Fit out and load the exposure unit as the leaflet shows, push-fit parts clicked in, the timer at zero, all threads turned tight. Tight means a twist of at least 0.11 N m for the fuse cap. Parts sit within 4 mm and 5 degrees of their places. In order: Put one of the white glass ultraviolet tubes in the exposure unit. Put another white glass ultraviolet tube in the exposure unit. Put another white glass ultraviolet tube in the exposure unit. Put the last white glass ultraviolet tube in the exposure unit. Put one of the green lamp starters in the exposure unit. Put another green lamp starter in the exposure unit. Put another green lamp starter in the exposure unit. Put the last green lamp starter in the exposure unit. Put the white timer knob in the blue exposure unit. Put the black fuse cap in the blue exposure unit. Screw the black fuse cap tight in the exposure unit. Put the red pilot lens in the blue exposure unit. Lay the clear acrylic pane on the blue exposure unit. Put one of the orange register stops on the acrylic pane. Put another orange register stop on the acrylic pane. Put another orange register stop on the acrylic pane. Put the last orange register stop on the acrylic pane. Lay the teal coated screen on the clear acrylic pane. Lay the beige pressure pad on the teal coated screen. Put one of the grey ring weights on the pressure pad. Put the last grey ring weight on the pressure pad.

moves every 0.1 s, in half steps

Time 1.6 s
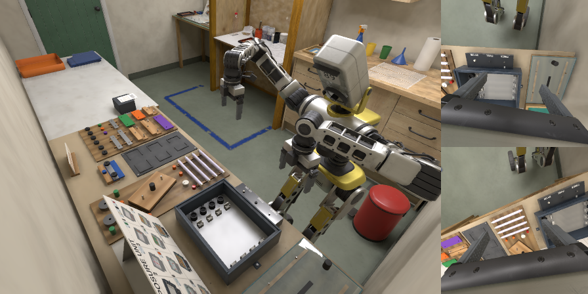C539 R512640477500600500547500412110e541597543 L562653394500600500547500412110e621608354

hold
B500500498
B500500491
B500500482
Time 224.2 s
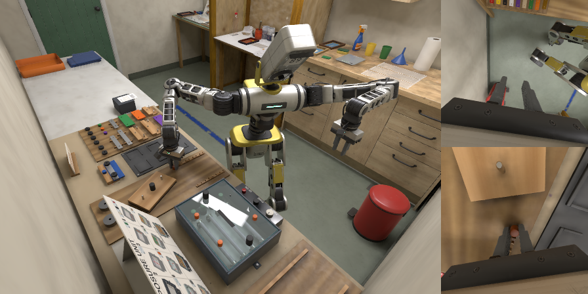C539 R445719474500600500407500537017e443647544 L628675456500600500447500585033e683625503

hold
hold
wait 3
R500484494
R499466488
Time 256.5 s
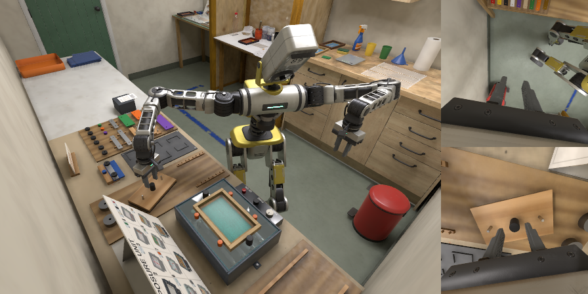C539 R427706437500600500455500411044e431641508 L629675454500600500447500585033e684625501

R500540500
R500536500500500500484
R500522500
R500508500
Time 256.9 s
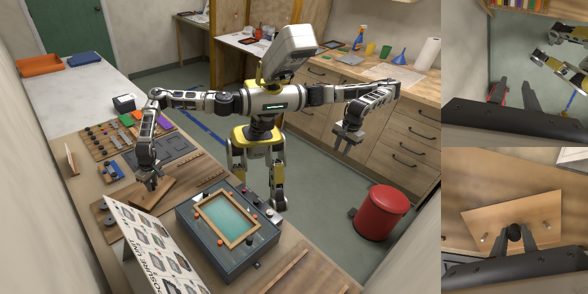C539 R427714437500600500455500411027e431642507 L629675454500600500447500585033e684625501

hold
hold
R500500500500500500496
hold
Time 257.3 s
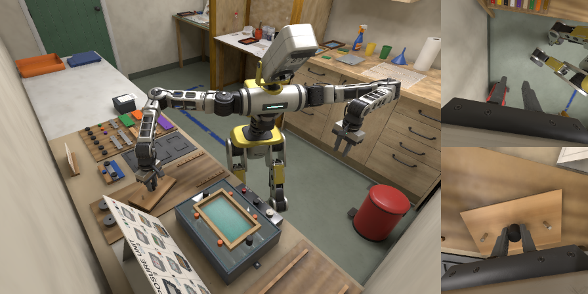C539 R427714437500600500455500411024e431642507 L629675454500600500447500585033e684625501

R500500500500500500490
R500500500500500500490
R500500500500500500490
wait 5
R500484500
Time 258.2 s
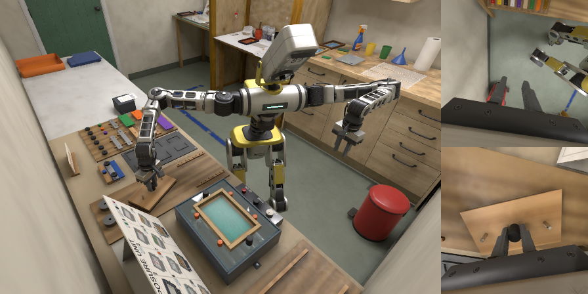C539 R427714437500600500455500411023e431642507 L629675454500600500447500585033e684625501

R502464498500502500500
R510448495500508500500
R521440489500516500500
R533442482500524500500
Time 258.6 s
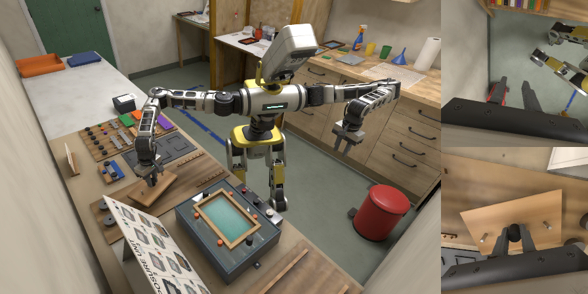C539 R429706437500600500451500413023e431641508 L629675454500600500447500585033e684625501

R544450475500532500500
R546458473500536500500
R546462473500536500500e498510470
R548464473500536500500
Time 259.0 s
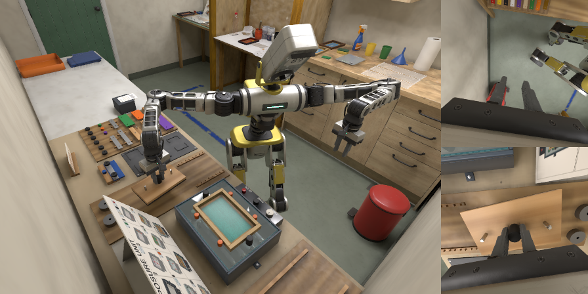C539 R439694431500600500429500430023e430642502 L629675454500600500447500585033e684625501

R548466473500536500500
R548468473500536498500
R546470473498536498500
R546470473500538500500
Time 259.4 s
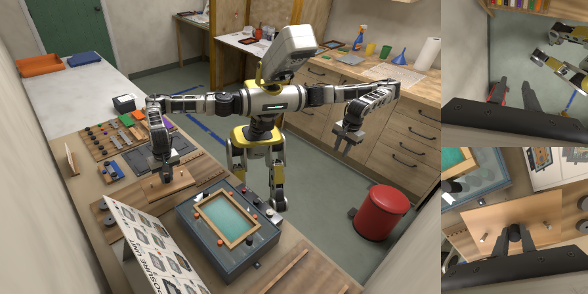C539 R450687424500600500412500452023e431642493 L629675454500600500447500585033e684625501

R548472473500538500500
R550474473500536500500
R550476473500536500500
R550476471500536500500
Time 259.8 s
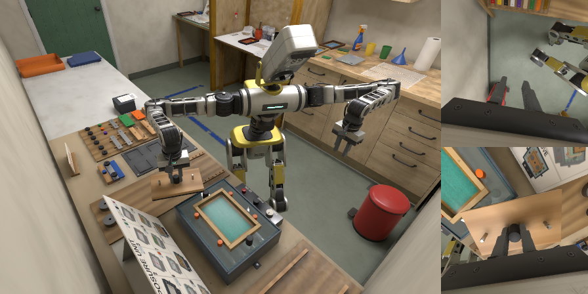C539 R460682418500600500402500478023e432642483 L629675454500600500447500585033e684625501

R550478471500536500500
R550482471500536500500
R550484473500536500500
R552486471498536500500
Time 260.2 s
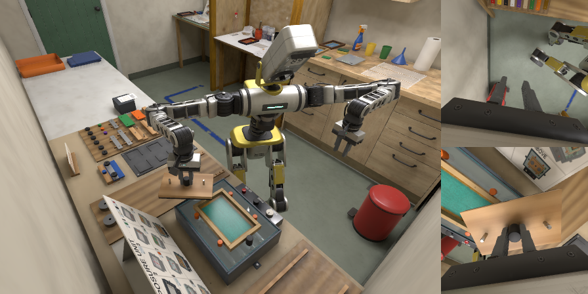C539 R471678412500600500400500506023e436642472 L629675454500600500447500585033e684625501

R552488469498538500500
R552492469500538500500
R552494471500536500500
R554496469500536500500e531490454
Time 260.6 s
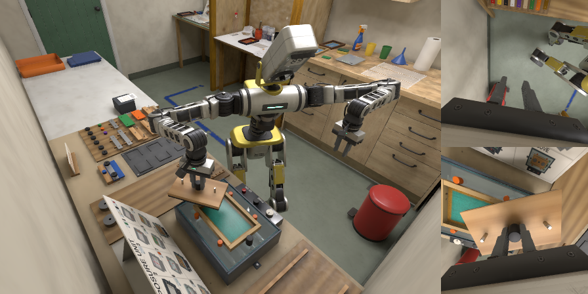C539 R483676405500600500406500534023e442642461 L629675454500600500447500585033e684625501

R556498469500536500500
R556502469500536500500
R554506469500536500500
R554508469500536500500
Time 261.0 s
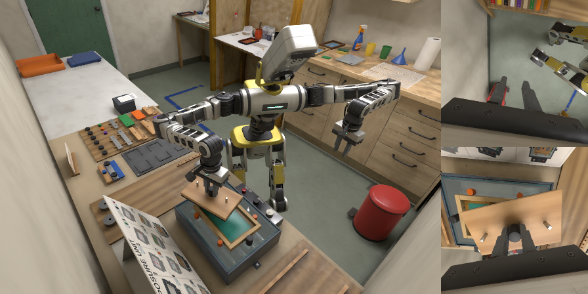C539 R494677399500600500417500556023e449641451 L629675454500600500447500585033e684625501

R556512469498536500500
R552526471498532500500
R542540477500526498500
R523542485500516498500
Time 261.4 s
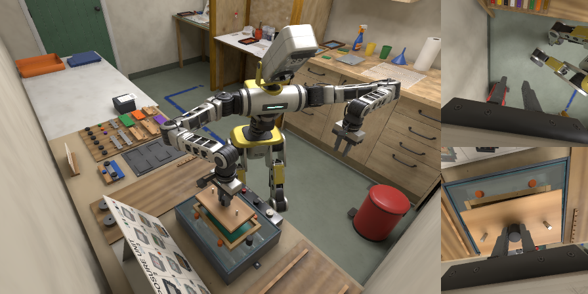C539 R506683392500600500436500577023e457643443 L629675454500600500447500585033e684625501

R506536496
R500520500
hold
hold
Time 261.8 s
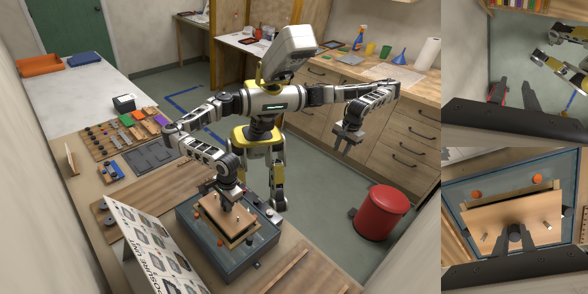C539 R507688392501600500438500578023e457645443 L629675454500600500447500585033e684625501

hold
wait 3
R500502502504500498500
R500506502510500497500
R500508500512500497500
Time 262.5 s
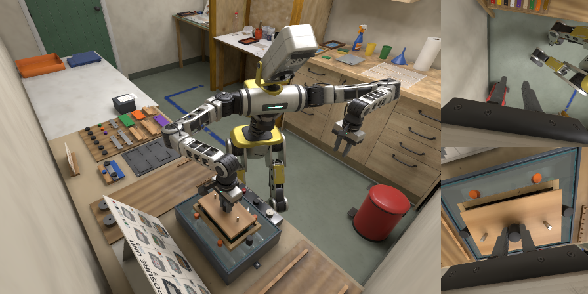C539 R507689392502600504437498578023e458645442 L629675454500600500447500585033e684625501

R500506498510500497500
R498502494506500496500
R498502492500500500500
R500508496492500503500
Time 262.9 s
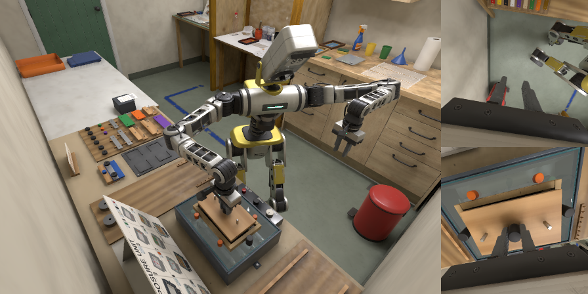C539 R507690391504600509437496578023e459646441 L629675454500600500447500585033e684625501

R502516502486500507500
R500516502488500505500
R500514502
R500514502
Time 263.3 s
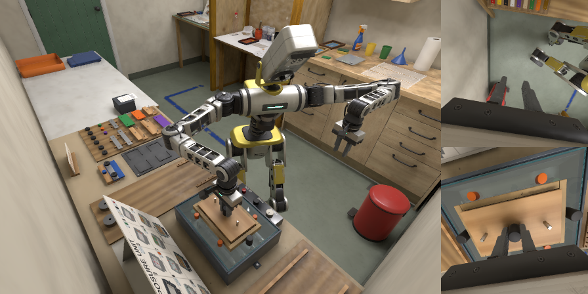C539 R507694391500600500437500578023e458647443 L629675454500600500447500585033e684625501

R500514502
hold
hold
R500500500
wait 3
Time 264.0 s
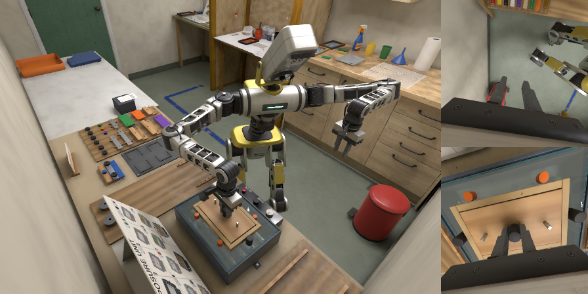C539 R507696391500600500437500578023e457647443 L629675454500600500447500585033e684625501

R500500500500500500516
hold
hold
hold
R500492500
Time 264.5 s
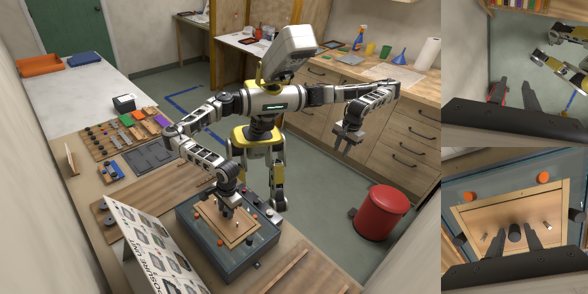C539 R507696391500600500437500578039e457647443 L629675454500600500447500585033e684625501

R500478500
R494464504
R481454509500498502500
R467454516498498504527
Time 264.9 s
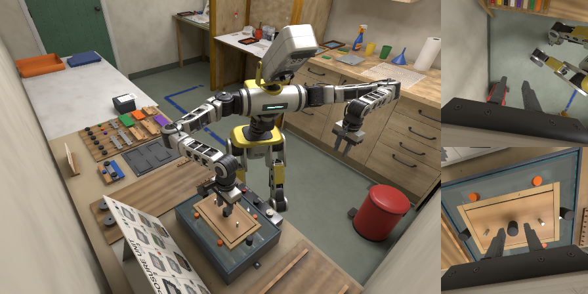C539 R505689392500600500437500578039e456645444 L629675454500600500447500585033e684625501

R450464525496496504500
R432476532494494506500
R417482539494492508500
R409484542493492510500
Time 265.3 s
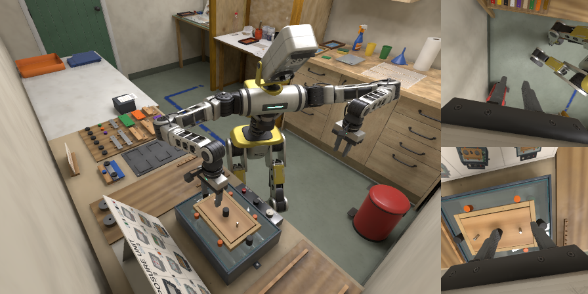C539 R491682399496600495434500575066e447643454 L629675454500600500447500585033e684625501

R405486544493492510500
R405490542492492507500
R403494538492492507500
R402498532491492509500
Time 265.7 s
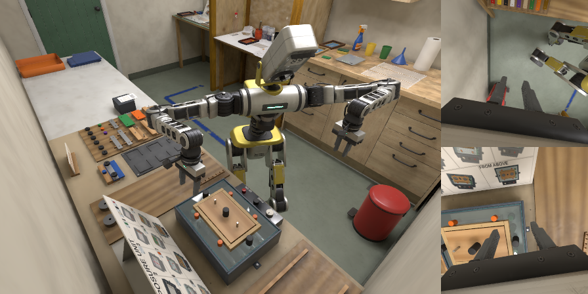C539 R470680408490599488429501571066e436643472 L629675454500600500447500585033e684625501

R398502524491490509500
R397508518491490509500
R397514512491492509500
R398518504491492509500e488502557
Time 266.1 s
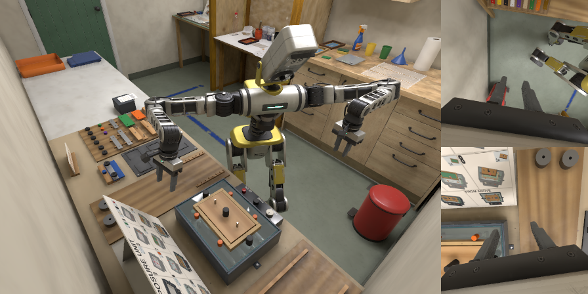C539 R447682412484597481424501565066e431642489 L629675454500600500447500585033e684625501

R398520496489492509500e493504546
R401524488489492509500e496502534
R401530482490492507500e497502520
R403532476490492507500
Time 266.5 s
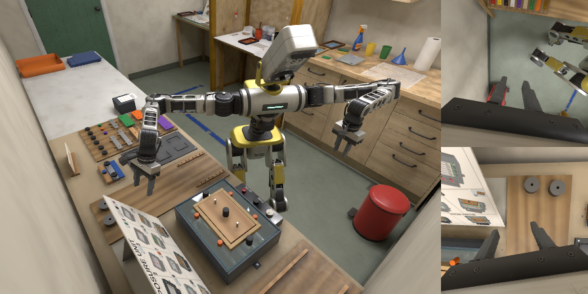C539 R425687410480594473420500560066e430643496 L629675454500600500447500585033e684625501

R405534474490492507500
R407536474490492507500
R410538472490492507500
R418540473492492507500
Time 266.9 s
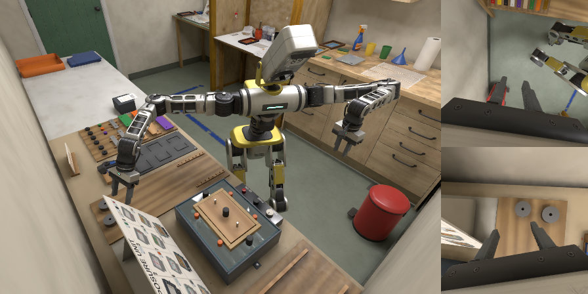C539 R404695404477591464417500555066e431643495 L629675454500600500447500585033e684625501

R431546476492494505500
R451544479494496504500
R477540485
R495528490
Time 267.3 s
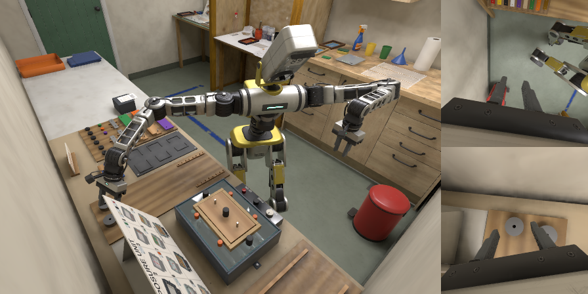C539 R393704400476588460415500552066e431644489 L629675454500600500447500585033e684625501

hold
hold
R502500500
hold
hold
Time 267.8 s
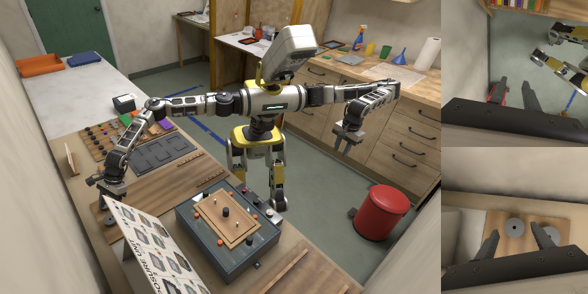C539 R393706400475588460415500552066e431644488 L629675454500600500447500585033e684625501

R500510498
R502522494
R500536492
R498544492
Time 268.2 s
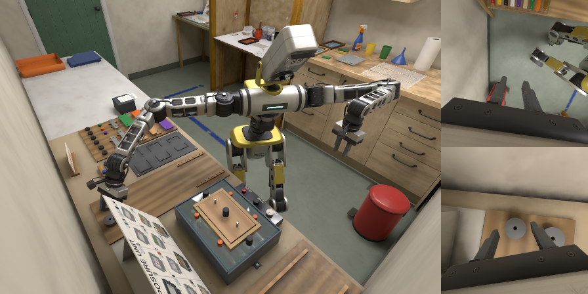C539 R393710399475588460415500552066e432644486 L629675454500600500447500585033e684625501

R497542490
R495536492500500500490
R498522496
R500510500
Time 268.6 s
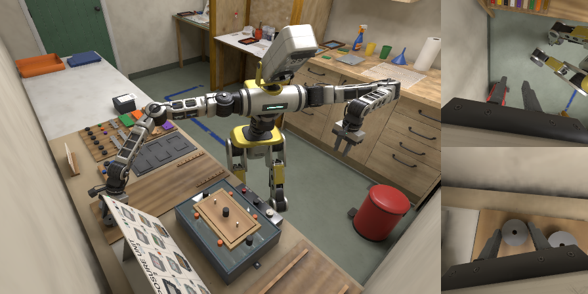C539 R392718397476588460415500552056e433646482 L629675454500600500447500585033e684625501

R500502500
hold
hold
R500498500500500500496
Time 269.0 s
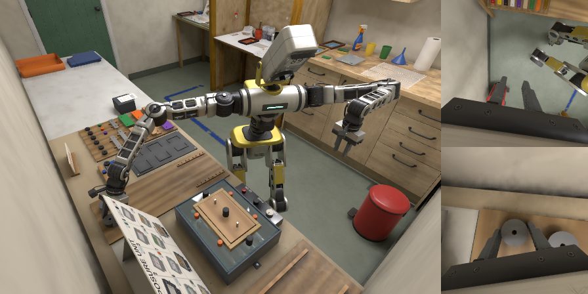C539 R392718397476588460415500552055e433646482 L629675454500600500447500585033e684625501

hold
hold
R500500500500500500460
R500500500500500500460
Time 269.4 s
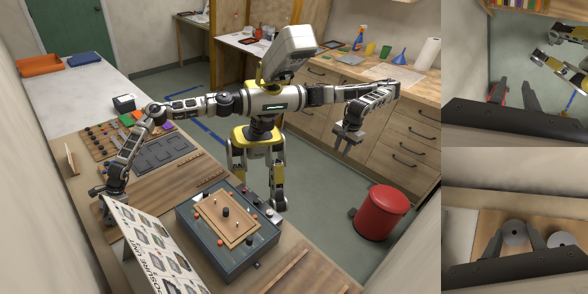C539 R392718397476588460415500552048e433646482 L629675454500600500447500585033e684625501

R500500498500500500490
R500500498500500500490
R500500498500500500490
hold
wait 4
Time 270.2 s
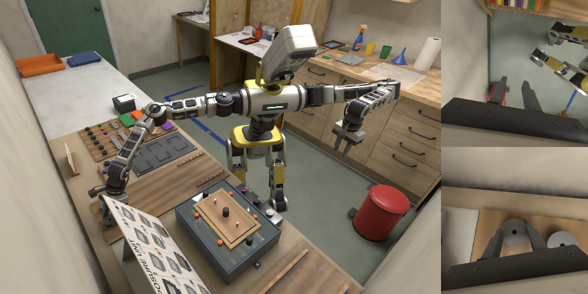C539 R392718397476588460415500553048e433646481 L629675454500600500447500585033e684625501

R500484500
R500466500
R500444500
R502430502
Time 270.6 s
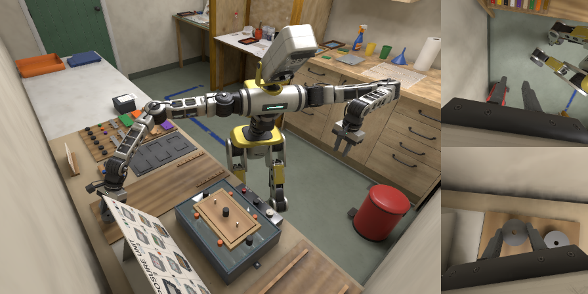C539 R392712397476589460415500552048e432645483 L629675454500600500447500585033e684625501

R506428502
R514432505
R528438508500498500500
R541442511
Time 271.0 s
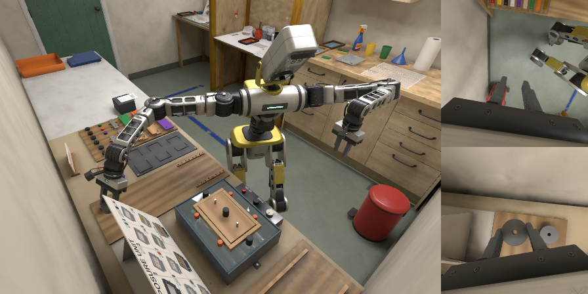C539 R397695398476589460414500552048e431643488 L629675454500600500447500585033e684625501

R553444513500498500500e494502534
R565444516498498500500e494502534
R579446521500496500500e496500532
R587446523500496500500e496500528
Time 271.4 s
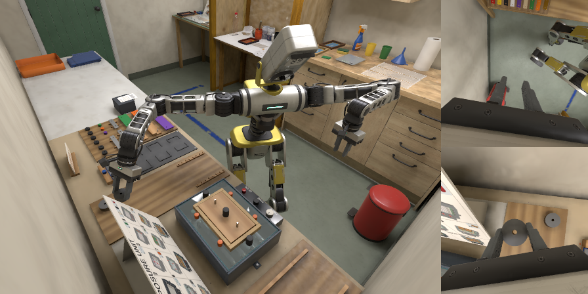C539 R412684403476588460413500550048e430643496 L629675454500600500447500585033e684625501

R593450526500496500500e499504522
R597454526500496498500
R599456522500496498500
R599458518500496500500
